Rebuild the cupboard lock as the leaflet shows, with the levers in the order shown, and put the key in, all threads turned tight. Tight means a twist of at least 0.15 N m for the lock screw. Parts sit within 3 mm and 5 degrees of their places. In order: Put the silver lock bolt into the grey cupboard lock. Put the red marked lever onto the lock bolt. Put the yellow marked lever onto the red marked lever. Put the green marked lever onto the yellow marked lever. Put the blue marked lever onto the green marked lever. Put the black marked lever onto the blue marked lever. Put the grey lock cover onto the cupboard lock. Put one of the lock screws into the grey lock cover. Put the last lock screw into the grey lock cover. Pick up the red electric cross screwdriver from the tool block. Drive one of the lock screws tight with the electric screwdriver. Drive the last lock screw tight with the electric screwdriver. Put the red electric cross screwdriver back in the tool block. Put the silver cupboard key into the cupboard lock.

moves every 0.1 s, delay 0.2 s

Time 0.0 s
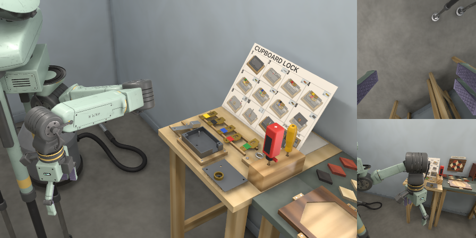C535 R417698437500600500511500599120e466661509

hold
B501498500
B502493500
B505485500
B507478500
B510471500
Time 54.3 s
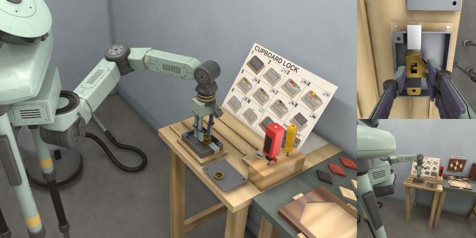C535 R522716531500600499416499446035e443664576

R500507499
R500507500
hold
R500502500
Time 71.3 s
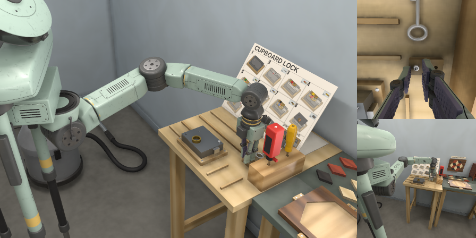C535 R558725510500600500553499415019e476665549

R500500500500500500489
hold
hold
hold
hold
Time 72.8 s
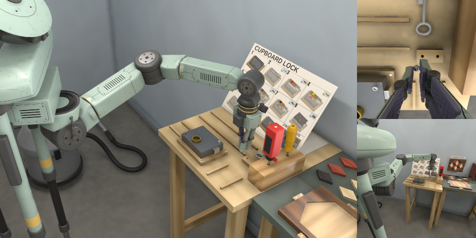C535 R548712515501600500553499415010e470658554

R450499522
R450500522
R449500524
R451499523e454501524
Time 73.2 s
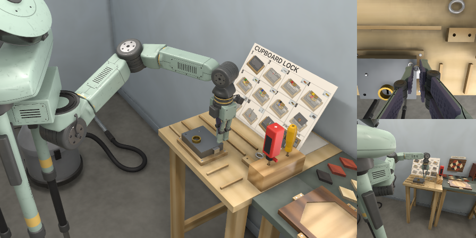C535 R530711523501600500553499415010e451655568

R451500522
R458501519
R464502516
R477507511
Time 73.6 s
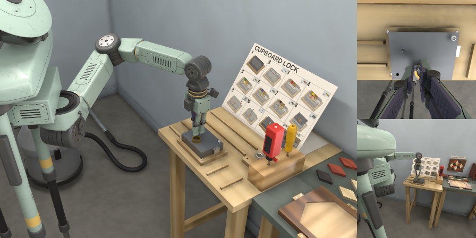C535 R510711532501600500553499415010e431655577

R488511506
R496509502
hold
hold
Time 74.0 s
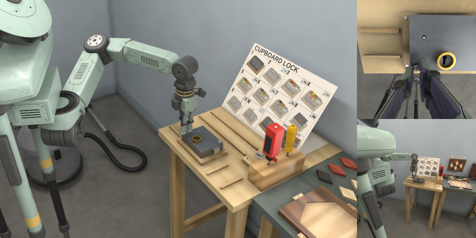C535 R503714535501600500553499415010e424656580

R500500500
hold
R500502500
R500503500
R500504499
R500504499
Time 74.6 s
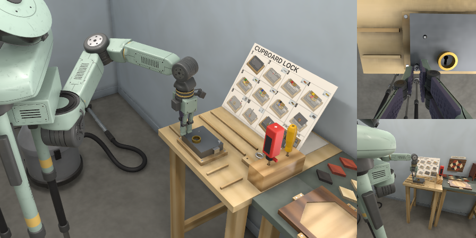C535 R503715535500600500553499415010e424657580

hold
hold
hold
R500500500500500501509
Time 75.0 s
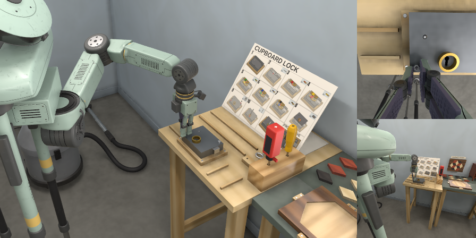C535 R503716535500600500553499415010e425657580

hold
hold
hold
hold
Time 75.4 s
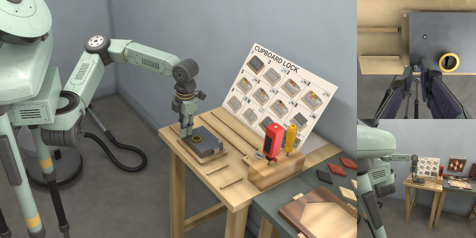C535 R503716535500600500553500415019e425657580

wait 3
R504490496501500498540
R510480491503500495540e507491495
R521477479506500491540e520498494
R532481469509500486538e531496489
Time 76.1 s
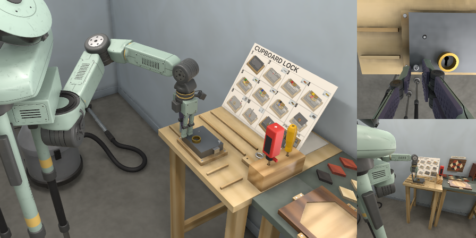C535 R505713534502600501553500415023e426655579

R539483462511500483500e541498485
R542481459512500482500e544493480
R542481458511500481500e547498476
R543481458512500481500e546494471
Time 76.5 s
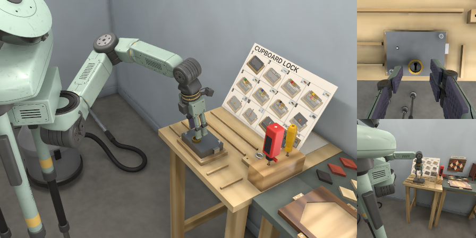C535 R518705521521597514553500415056e442654573

R543481458512500481500e546494466
R543480458512500481500e546497463
R542481458511500481500e541494459
R541482459511500481500e536491456
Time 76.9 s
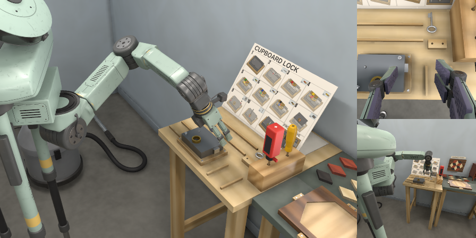C535 R536697503545584530554501416064e462652559

R538482462511500481500e535500458
R535483465510500483500e531504461
R528487472508500487500
R520491481506500491500
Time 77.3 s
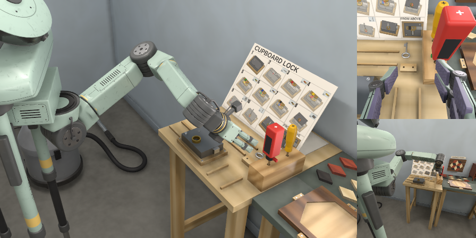C535 R552689486565564542554500416064e476651541

R511495490504500494500
hold
hold
hold
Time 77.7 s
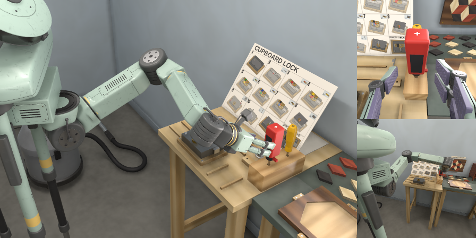C535 R560685479571553546555500416064e480650534

hold
R507504505500501501490
R514509510500502501500
R517512512501502500500
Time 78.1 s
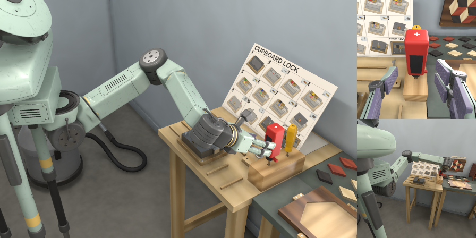C535 R560686479572553546554500416064e480650534

R516512511
R515510510
R515510510
R514510509
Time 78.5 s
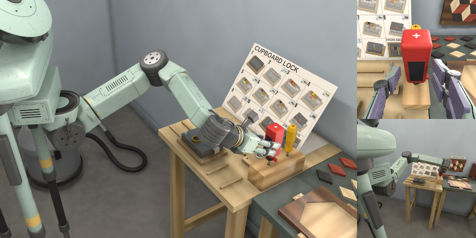C535 R567690484572552545553501415054e480653536

R512509508
R507505504
hold
R500500500
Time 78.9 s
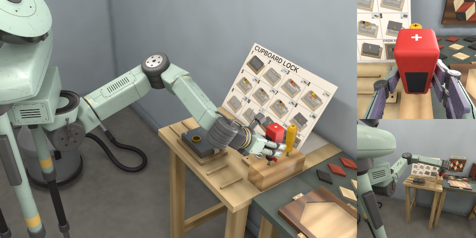C535 R572694488572552545553501415054e481656537

hold
R500500500500500500477
hold
hold
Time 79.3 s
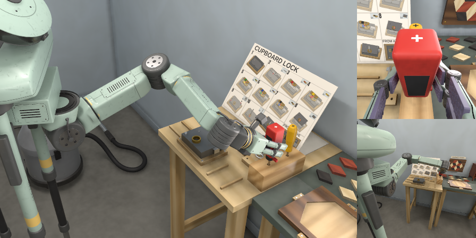C535 R573694488572552545553501415051e481656537

hold
hold
hold
hold
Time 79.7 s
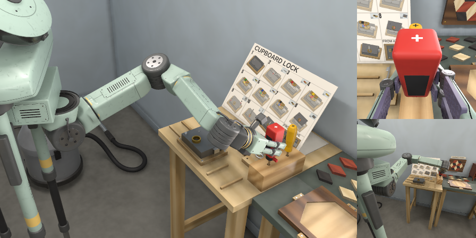C535 R573694488572552545553501415042e481656537

hold
hold
hold
R500488500
R500475500
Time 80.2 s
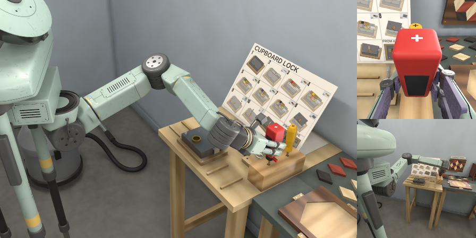C535 R573694488572552545553501415041e481656537

R499463500e498495500
R498458500e498498501
R496459504
R490461510
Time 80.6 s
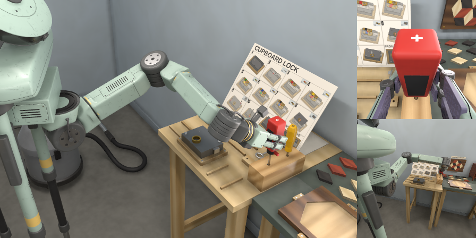C535 R572683488572553545552501415041e480654537

R476477523
R463496535499500500500
R458507542
R457508543
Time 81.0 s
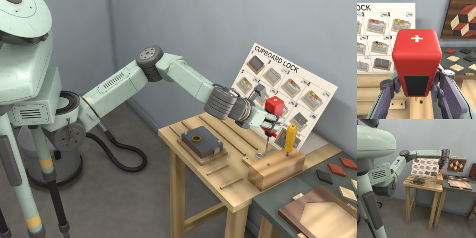C535 R565671494572552545552500415041e472649546

R457508541
R458508539
R461508537
R468508531499499500500
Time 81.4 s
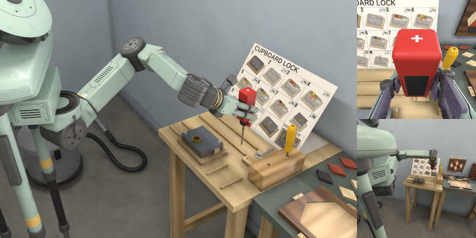C535 R547675512573553544552500415041e454652564

R478512521
R488515511
R496511504
R499504501
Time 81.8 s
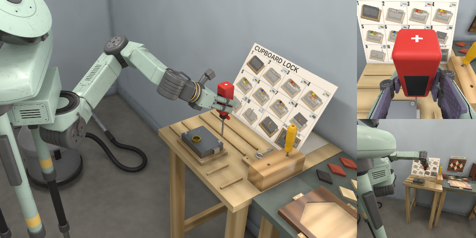C535 R535679523573553544553499415041e443656573

hold
hold
R500501500500500501500
R501503501
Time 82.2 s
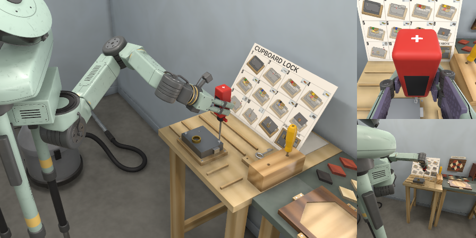C535 R535681524572553544553499415041e443656573

R501504501
R500504500
R500504500
R501505501
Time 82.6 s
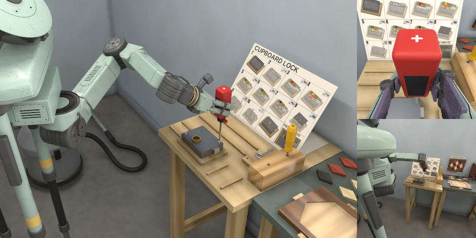C535 R535683524572554544553499415041e443657573

hold
hold
hold
R501505500
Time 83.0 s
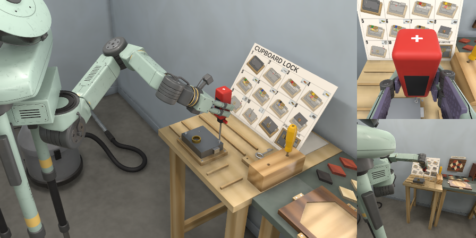C535 R535683524572554544553499415041e444657573

hold
hold
hold
hold
